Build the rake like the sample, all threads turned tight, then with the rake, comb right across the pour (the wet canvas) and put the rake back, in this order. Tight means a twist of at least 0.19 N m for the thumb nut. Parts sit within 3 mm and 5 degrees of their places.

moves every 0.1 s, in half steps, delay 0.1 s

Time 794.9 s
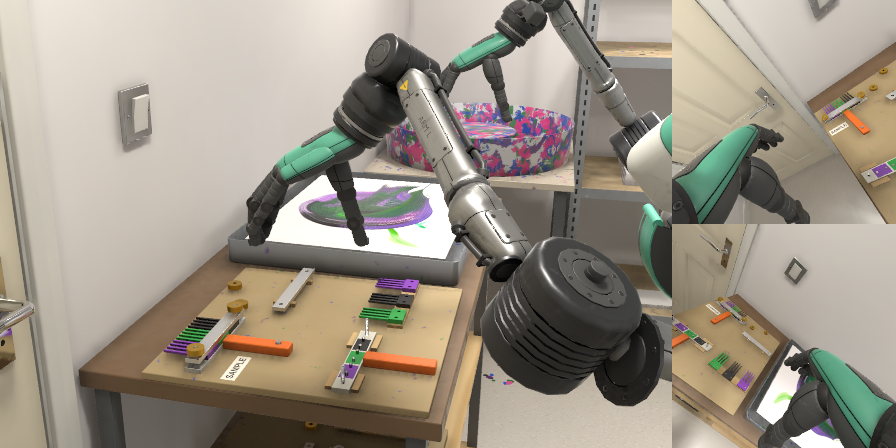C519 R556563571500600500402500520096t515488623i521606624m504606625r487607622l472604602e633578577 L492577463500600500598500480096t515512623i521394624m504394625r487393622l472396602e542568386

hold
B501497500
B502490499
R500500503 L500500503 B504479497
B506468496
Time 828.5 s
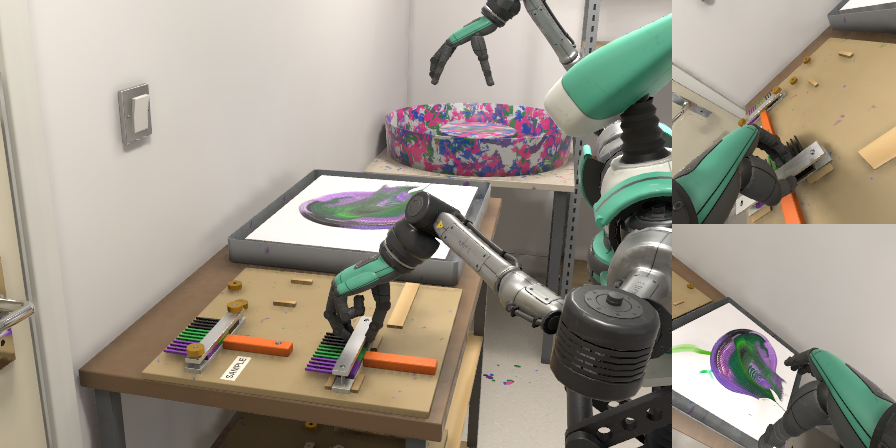C519 R569563669500600500404500527096t515488623i521606624m504606625r487607622l472604602e646579669 L507634513497600496596502472017t515470624i523439626m506439625r490458556l478459551e568596429

L500508500
hold
L500502500
hold
Lt500485496i499508498m500507497r500499500
Lt500495499i500503499m500503499
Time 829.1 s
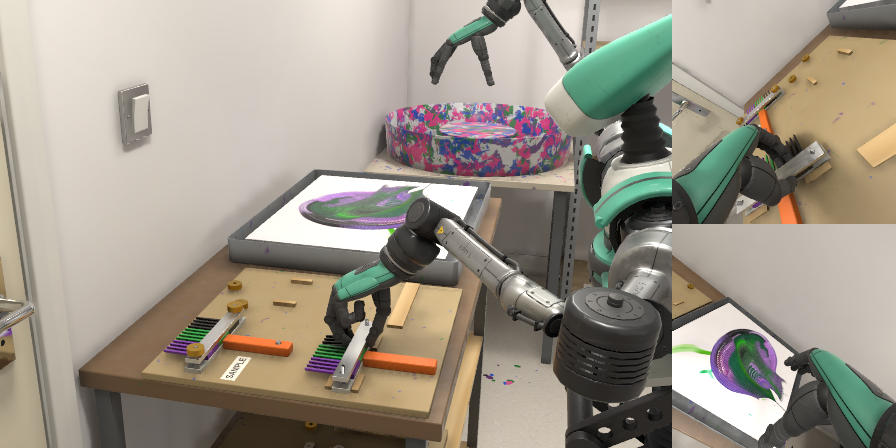C519 R569563669500600500404500527096t515488623i521606624m504606625r487607622l472604602e646579669 L508636513497600496596502472017t515470624i523439625m506439625r490458556l478459551e568596429

L500502500500498500500t500501500i500499500m500499500r500501500
Lt500501500i500498500m500498500r500501500
L500498500t500501500i500497500m500498500
L500476500499502499500t500501500i500497500m500497500
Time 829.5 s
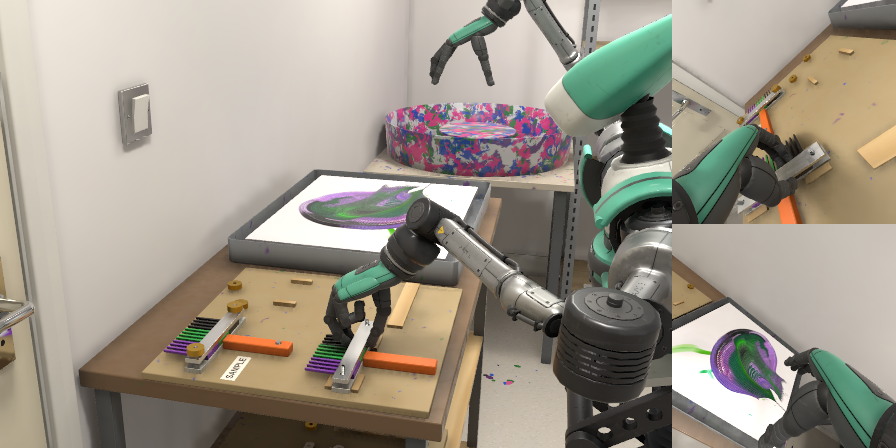C519 R569563669500600500404500527096t515488623i521606624m504606625r487607622l472604602e646579669 L508636513496600497596503473020t515473625i523438625m506437626r490458556l478459551e568596429

L494454503500500500500t500505500i500492500m500493500r500500501l500501501
L481452515500492500500t500507500i500491500m500491500r500502503l501502503
L467466529500482500500t500505500r500501506l501502505
L445484547501472499500t500502500i500497500r500501504e425498564
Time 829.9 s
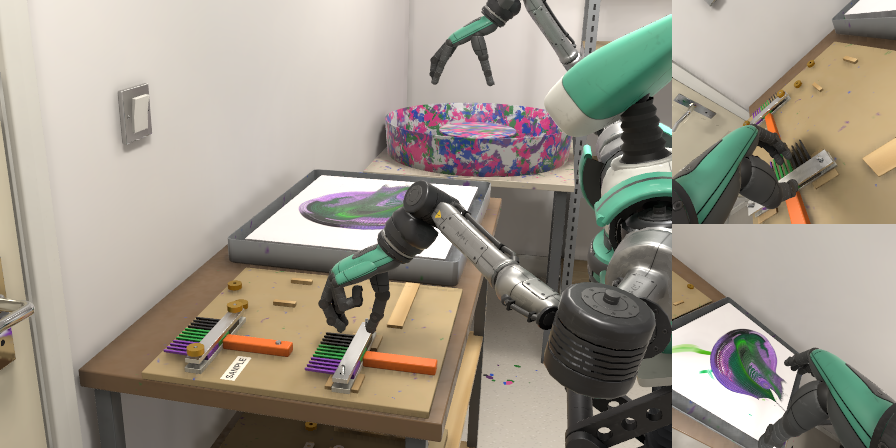C519 R569563669500600500404500527096t515488623i521606624m504606625r487607622l472604602e646579669 L506629514497600496597502474031t515477625i523431625m506431626r490459557l478460552e565596431

L428496558503462500500r500500503
L421498565501458501500r500500502l500500502
L421500568501458501500r500500502
L419498569501458501500r500500502l500500502
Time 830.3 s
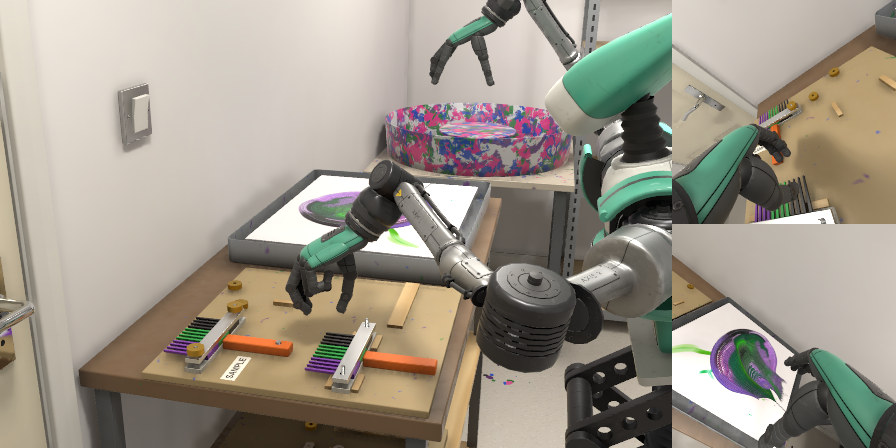C519 R569563669500600500404500527096t515488623i521606624m504606625r487607622l472604602e646578669 L493627525499600497600501499037t515479625i523428625m506427626r490460562l479461556e549596447

L419500566501458501500r500500502l500500502e445492613
L419500566503458503500r500500502e457486616
L418498565503458503500r500500502
L422498563503456503500
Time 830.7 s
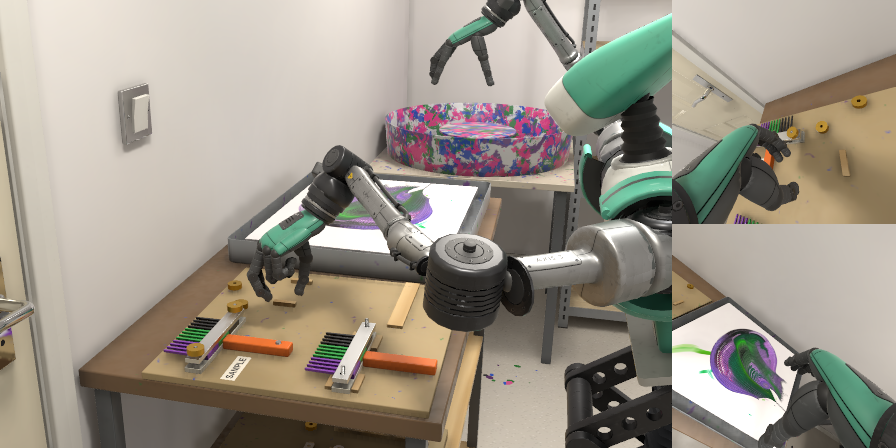C519 R569563669500600500404500527096t515488623i521606624m504606625r487607622l472604602e646578669 L476627539500600499596500529037t515479625i523428625m506427626r490460565l478461559e537595471

L428500558501456501500
L444506546500470503500
L463512530500484503500
L480508514
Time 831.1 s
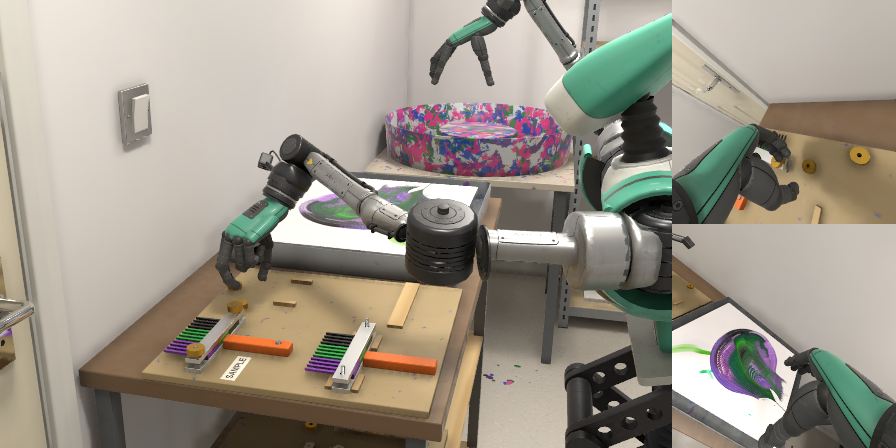C519 R569563669500600500404500527096t515488623i521606624m504606625r487607622l472604602e646578669 L462628552501600500584499554037t515479625i523428625m506427626r490460566l478461559e535592498

L491502503
hold
hold
L501526501501500501500t500499500i500501500m501501500
